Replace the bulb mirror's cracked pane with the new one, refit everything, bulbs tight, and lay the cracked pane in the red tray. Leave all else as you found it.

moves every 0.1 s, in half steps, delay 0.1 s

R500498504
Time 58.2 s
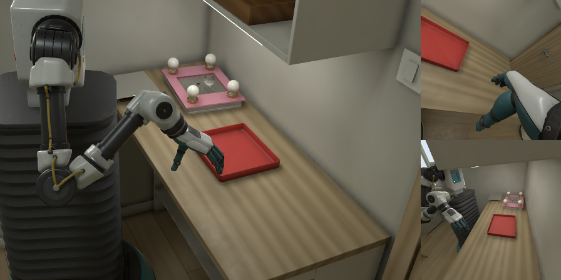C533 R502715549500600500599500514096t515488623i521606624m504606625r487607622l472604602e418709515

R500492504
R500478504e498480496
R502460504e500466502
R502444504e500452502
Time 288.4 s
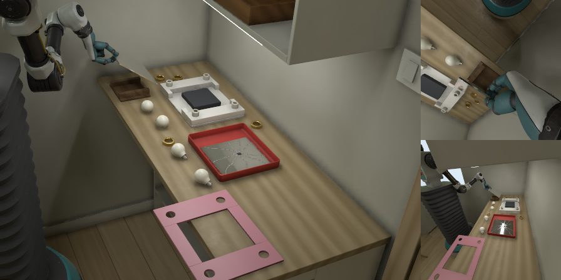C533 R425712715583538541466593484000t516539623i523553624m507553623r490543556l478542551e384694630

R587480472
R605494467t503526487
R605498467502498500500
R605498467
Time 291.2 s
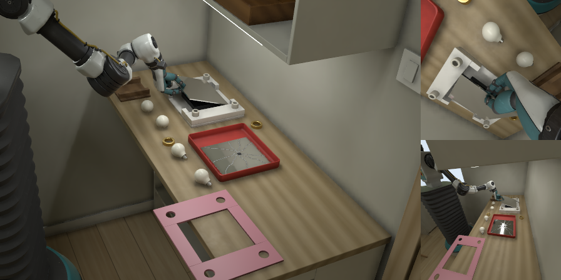C533 R486734695580541544463591481000t517541623i524555625m507554624r490543556l478542551e434680607

R503516494497500506500
R504514498497500506500
R506514503495500508500
R505512507495500508500
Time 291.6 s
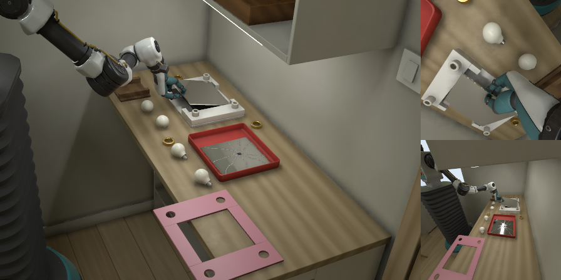C533 R487738695578545543460589479000t518542623i525555625m507555624r490543556l478542551e433680609

R505512507497500506500t501518491i497490496m499493497
R506508505498502502500t500506498i499496499m499497499
R508504505500504498500t500498500i500501500m500500499
R508498505500506496500t500496500i501503500m500502499
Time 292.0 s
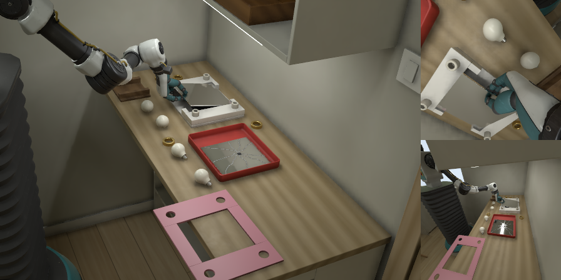C533 R489740696577548541458588478000t517541623i525556625m507556625r490543556l478542551e432681613

R510500505500506498500t500499500i500500499m500500499
R510502505495504508500t500498500i500502500m500501500
R508504505490502519500t500493501i500507500m500507500r500499502l500499501
R508502505488500527500t499490501i500509500m500510500r500497503
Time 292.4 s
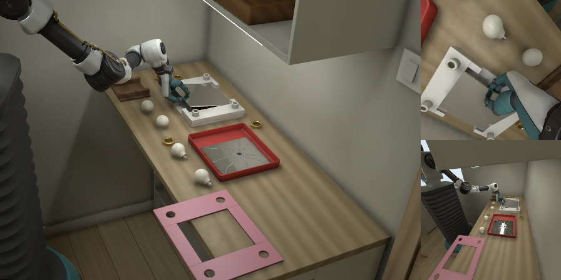C533 R491741697576552538453585477007t517538623i525560625m507559625r490542556l478542551e431680618

R506504503485500529500i499506500m499509500r500498506l501498505
R506508503485500529500t499491501i500507501m499509501r500499504l501499504
R504510502485500531500t499495501i499504501m500502501r500500503l501498504
R490508497490500523500t499495500i499506500m500502500r500501504l500499504
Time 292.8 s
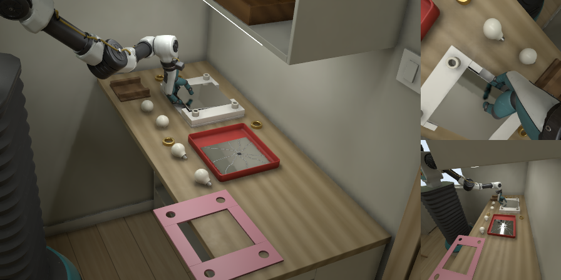C533 R492744698565569532438572469028t516527624i525570626m506569625r490540561l479540555e430674631

R473502488t499497500m500501500l500499504
R462500480i499503499m500503500l500500503
R460496476m500505501r500500502
R470488481t500499500m500506502
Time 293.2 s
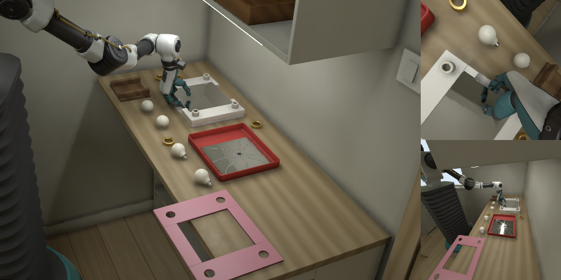C533 R487745696561573531434568468031t515524624i523572625m506567624r490541565l478539559e431675627

R483474488i500501500r500499501
R498472500i500499500m500501500
R508480505t500498500i501499500m500500499
R498478500500500502500
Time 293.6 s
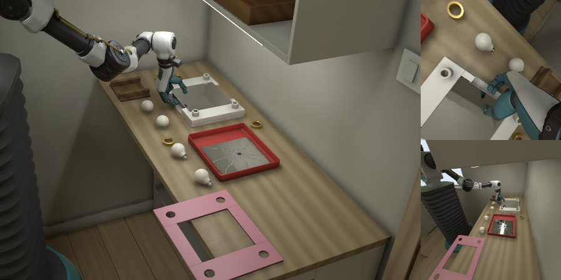C533 R485741695561573531434568468034t515523624i523573625m506572625r490540566l478539559e433675623

R481458490497500506500t500498500
R473456486497500506500
R483472488498500504500
hold
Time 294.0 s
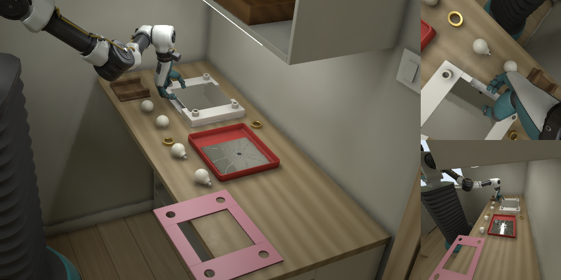C533 R482736693559575530432566467036t515521624i524572625m506572625r490540566l478539559e437673619

hold
hold
hold
R466488477t500498500i500502500m500502500
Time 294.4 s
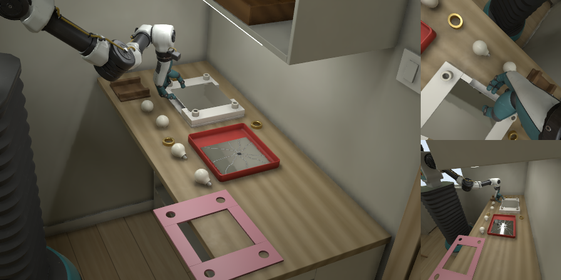C533 R482736693559576529432565467036t515521624i524572625m506572625r490540566l478539559e437673619

R436482456t500497500i500503500m500504500
R413482438t500497500
R413486438t500496500i500503500m500503500
R411494438
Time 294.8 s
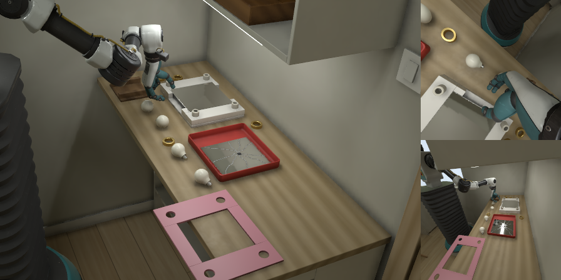C533 R469733683559575530433566467042t515518624i524576625m506576625r490540566l478539559e445669603

R411502440t500496500i500503500m500503500
R411510442
R417512444
R443508463
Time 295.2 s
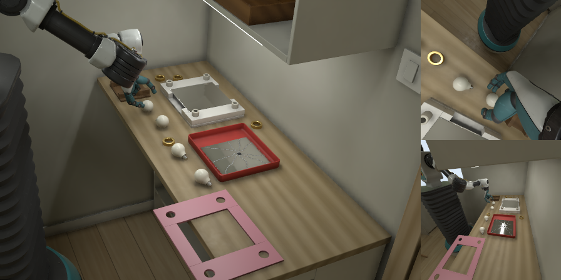C533 R453735672559575530432566467049t515515624i524578625m506579625r490540566l478539559e448665593

hold
hold
R500498502
hold
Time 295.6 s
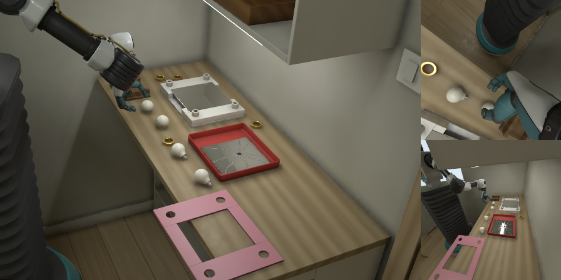C533 R450735670559576529432565467049t514514624i524578625m506579625r490540566l478539559e447666591

B500500498
B500498492
B499497482
B498495471
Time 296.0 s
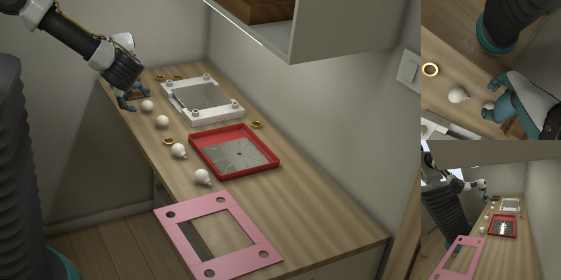C533 R452735667559576528431565468049t514514624i524578625m506579625r490540566l478539559e448666588

B497493462
B497491454
B496490445
B496489437
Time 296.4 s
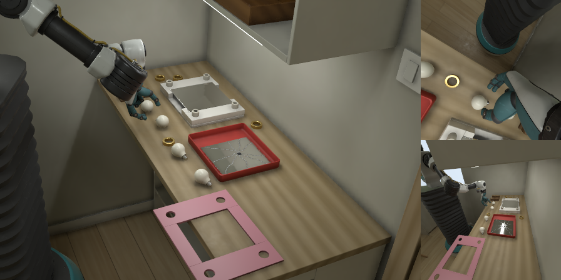C533 R465736650562576520428565477049t514514624i524578625m506579625r490540566l478539559e451665573

B495488431
B495487426
B495486422
B494485417
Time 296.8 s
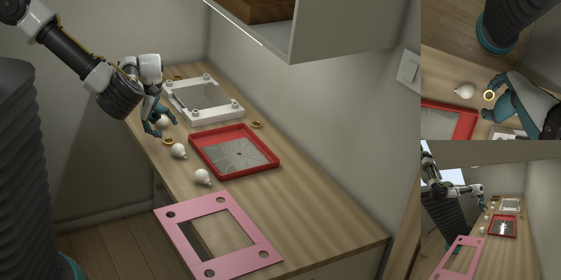C533 R481735619565576506425565493049t515514624i524578625m506579625r490540566l478539559e450665547

B494485416
B494485414
B494485414
B494486418
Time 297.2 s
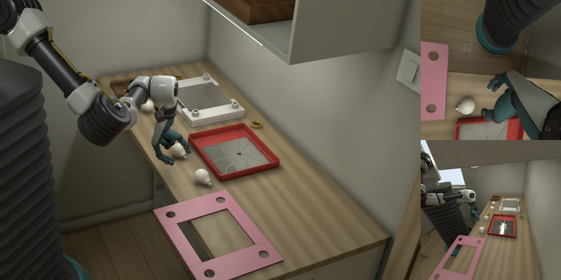C533 R490736581565576491425565511049t515514624i524578625m506579625r490540566l478539559e444665518

B494486418
B494486421
B495487427
B496488434
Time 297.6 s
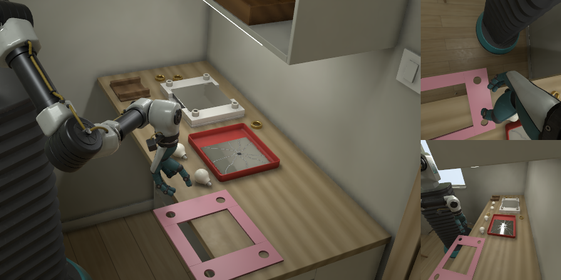C533 R490735544561576476430565528049t515514624i524578625m506579625r490540566l478539559e431665493

B496490441
B496491448
B497492456
B498494466
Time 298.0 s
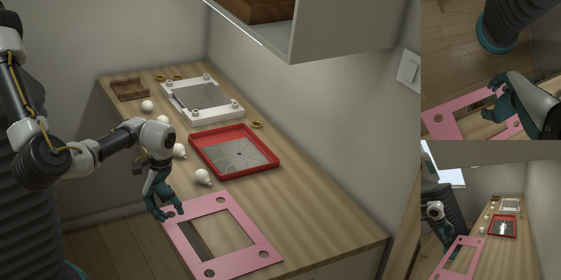C533 R486735519557576467435565538049t515514624i524578625m506579625r490540566l478539559e419665478

B499496476
B499497485
hold
hold
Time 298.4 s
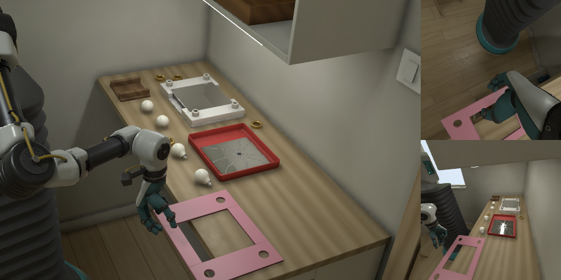C533 R483735511555576464437565542049t515514624i524578625m506579625r490540566l478539559e414665473

hold
hold
hold
R510500505505534507500
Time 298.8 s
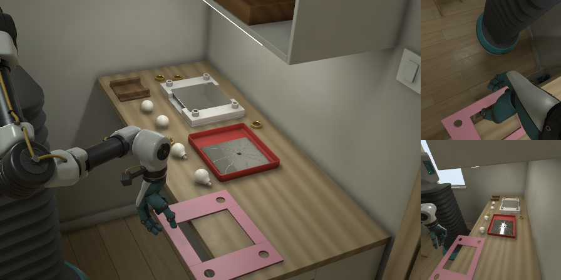C533 R484735511555576464437565542049t515514624i524578625m506579625r490540566l478539559e415665473

R519504508511566511500
R527506512517586514500
R525508510519588514500
R525506508519588510500
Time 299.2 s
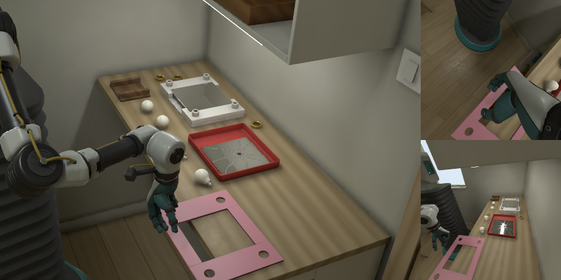C533 R487737512527583451461555574049t515514624i524578625m506579625r490540566l478539559e419670480

R524506504522588506500
R524506504522590502500
R522506502522590500500
R520508502522588496500
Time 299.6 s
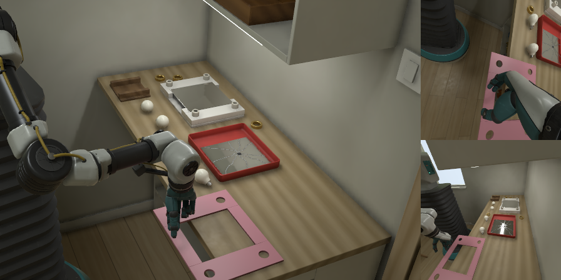C533 R490739513496590457509543590049t515514624i524578625m506579625r490540566l478539559e423667479

R520508500521588492500
R520508502519588490500
R518506504519590488500
R516506501516588483500
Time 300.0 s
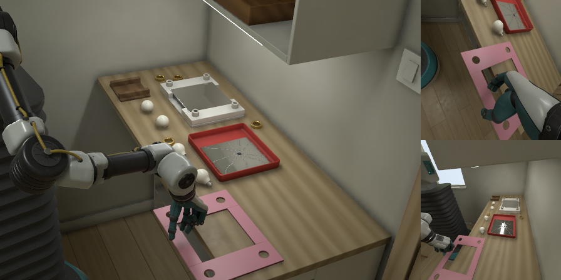C533 R494742514481596478562529573049t515514624i524578625m506579625r490540566l478539559e421662474

R514506501514582483500
R508504503509556487500
hold
hold
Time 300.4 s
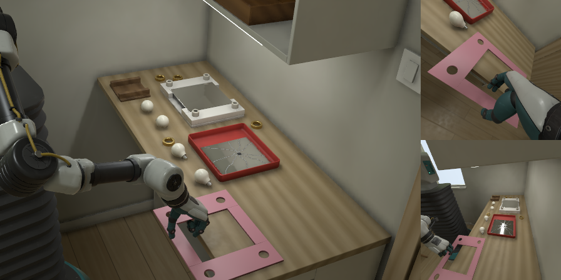C533 R496743514483598492587519545049t515514624i524578625m506579625r490540566l478539559e416662472

hold
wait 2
R498518502498500502500i500501500
R498540502498500504500t500499500i500502500m500501500
R498554502497502506500
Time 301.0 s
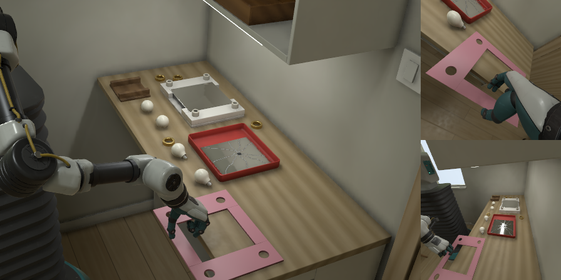C533 R496745514483598491587520545049t515514624i524579625m506579625r490540566l478539559e415667475

R498548502495500508500t501501500i500500501m500500501
R496534502488500521500t501507500i499497500m500497500r500500499
R494516499481500536500t500505500i500495500m500496500r499500500
R498500502478500540500t500505500i500498500
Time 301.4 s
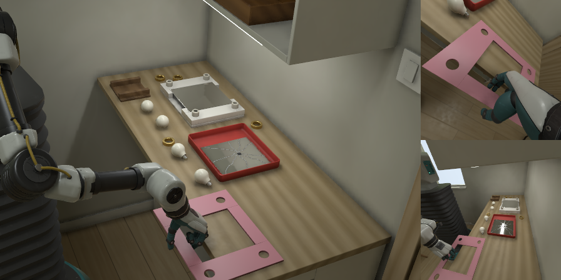C533 R495754514473595486585530543046t515517624i524578625m506578625r490540566l478539559e417677486

R500496502480500538500t500510499i500495500m500495499r500501498l501501498
R500494504483500537500t500502500i500499500m500499500r501500500l501500500
R500492504483500535500t501507499i499495499m500496499r500500498l500500499
R502488504486500527500t501512498i499492499m500493499r500500497l500500497
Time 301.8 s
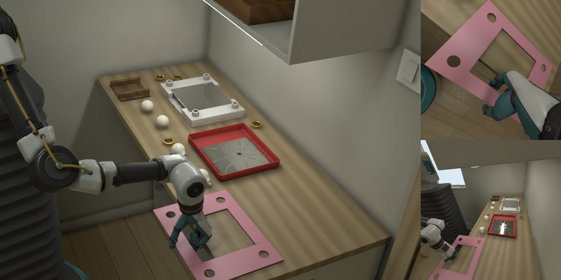C533 R494753513450583475574556538035t515524624i524574625m506573625r490540565l479539559e426682501

R506480505490500517500t501514497i499492499m500493498l501500497
R508476505491500515500t501514496i500491499m500492498r500500497l501501497
R506478505490500517500t499491502i501501501m500502502r500500502l500500503
R507480507490500519500r500501503
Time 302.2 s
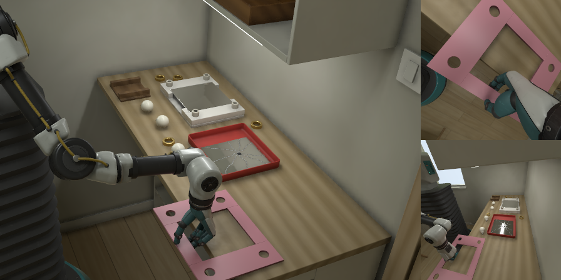C533 R495750514439573469565568533013t516538621i523566624m506565623r490540561l479540555e433681510

R506480505490500517500t499485503i501504501m500505502l500500503
R504486504493498511500t500494501m500502500r500500502l500500502
R500490502
hold
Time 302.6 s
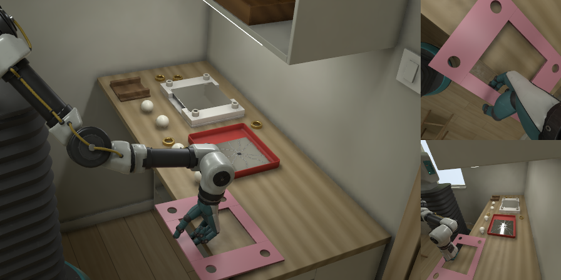C533 R496748515432565465558576530033t515523624i524572626m506570625r490541565l479539559e438679518

Rt500501500i499498500
Ri499497500
Rt500505500i499498500m500495500
hold
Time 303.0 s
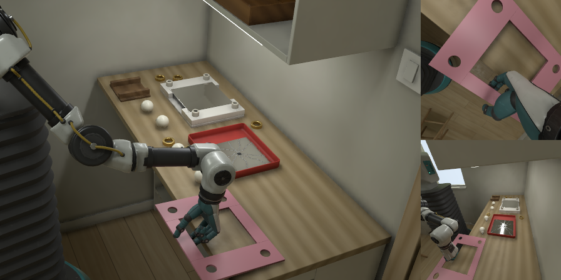C533 R496747514432565465558576530032t515524624i524572626m506570625r490541566l478539560e438679518

Rt500504500m500495500
Rt500504500m500501500
Rt500504500
hold
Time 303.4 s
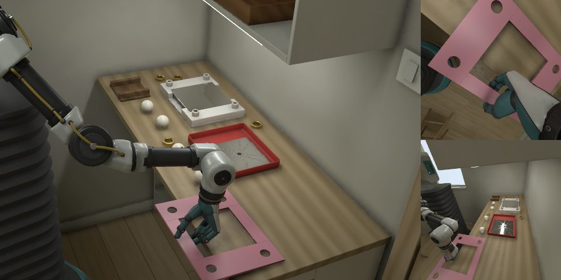C533 R496748514432565465558576530025t515529624i523571626m506568626r490541566l478539560e438679518

Rt500503500
Rt500503500
Rt499503500
Rt499503500
Rt500503500
Rt500503500
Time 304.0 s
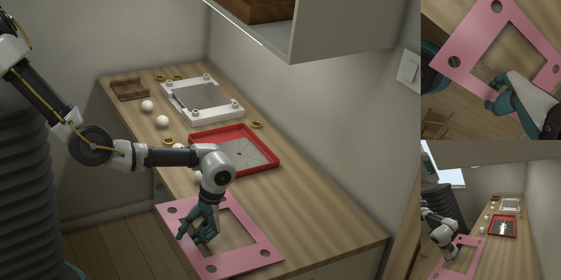C533 R496748514432565465558576530019t515536624i523571626m506569626r490541566l478539560e438679518

Rt500503500
Rt500503500
Rt500503500
Rt500503500
Rt500503500
Rt500503500
Rt500503499i500495499m500497499l500500499
Rt501509496i500492498m500493498r500500498l500500497
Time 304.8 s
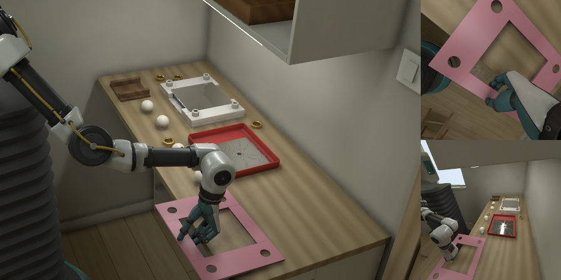C533 R496748514432565465558576530013t515542624i524571626m506569626r490541566l478539560e438679518

Rt502516492i499488497m499490496r500500497l501500497
Rt502517492i499489497m499490496
R498488502r500500497l501501498
R498476502t502513494i499490498r500500497l501501498
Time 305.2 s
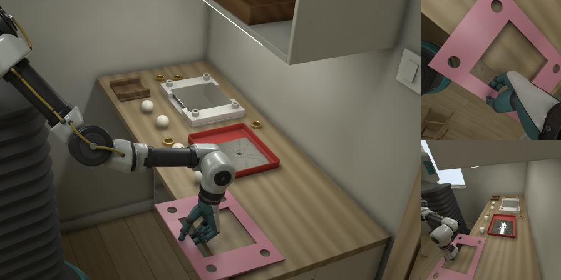C533 R496747514432564465557576530006t515546622i524568625m506566625r490540563l479539557e438679518

R498460500l500500498
R498446500r500500497l500500498
R498436502l500500498
R498432502
